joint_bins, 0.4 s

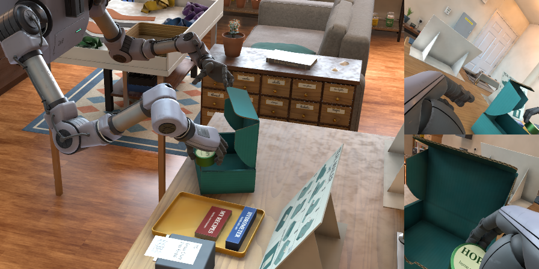R joints 32 16 94 52 -90 -9, 597 -238 959, -9 38 -92, 88 47 10, 51, tips 14 14 124, 23 80 125, 5 82 125, -13 75 122, -34 75 109. L joints 2 37 111 100 -48 19, 497 209 986, -2 -97 -26, -99 5 -12, 96, tips 15 12 123, 25 -101 126, 5 -107 125, -16 -106 122, -39 -100 104. Torso joints 440. Base. Camera 969 -1665 1781, -23 86 -46, 96 27 2

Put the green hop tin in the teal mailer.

135 86 124 110 98 100 97 128 128 128 128 128 128 128 128 128 128 128 128 128 128 128 128 128 128 128 128 128 255 128 128 128 128 128 128 128 128 128 128 128 128 128 128 128 128 128 128 128
